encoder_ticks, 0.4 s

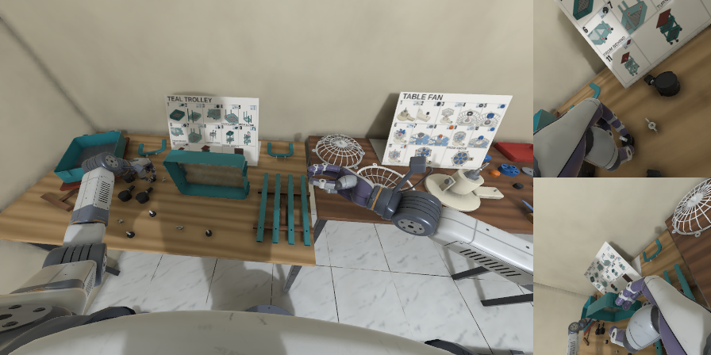R joints 30 71 -50 134 57 -10 115, 439 -91 272, 0 100 0, 94 0 -34, 34, tips 15 22 124, 24 71 125, 6 71 125, -10 40 66, -22 39 59. L joints 25 39 8 63 47 -60 -26, 606 560 16, 6 0 -100, -100 0 -6, 8, tips 15 -28 124, 16 -58 126, 6 -44 67, -10 -40 59, -21 -40 54. Torso joints 631. Base. Head 5 49. Camera 127 6 619, 65 5 -76, 8 -100 0
2395,2857,1477,3568,2694,1929,3355,34,15,22,124,24,71,125,6,71,125,-10,40,66,-22,39,59,2337,2490,2143,2760,2583,1361,1749,8,15,-28,124,16,-58,126,6,-44,67,-10,-40,59,-21,-40,54,631,0,0,2048,2101,2608

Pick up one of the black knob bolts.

2307,2787,1555,3568,2567,1918,3361,34,15,22,124,24,71,125,6,71,125,-10,40,66,-21,39,59,2327,2508,2146,2834,2571,1322,1789,0,16,-38,121,17,-48,122,6,-44,64,-10,-41,58,-21,-41,52,631,0,0,2048,2102,2608
